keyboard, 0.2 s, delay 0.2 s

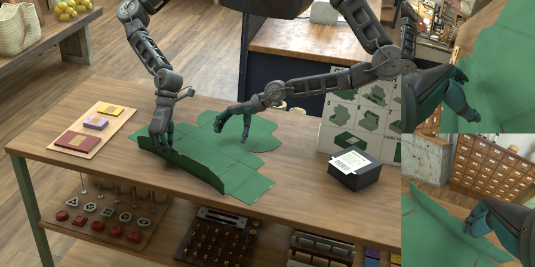R -99 871 1178, 19 98 -7, -48 3 -88, 0, tips 16 41 124, 21 54 126, 4 51 125, -12 48 120. L 115 886 1282, -33 84 -43, 83 4 -56, 84, tips 15 3 124, 21 -96 125, 4 -96 125, -12 -96 122. Base. Camera 1776, 1 57 82, 100 -1 0

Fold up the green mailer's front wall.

R> a3 q3 L> a1 f1
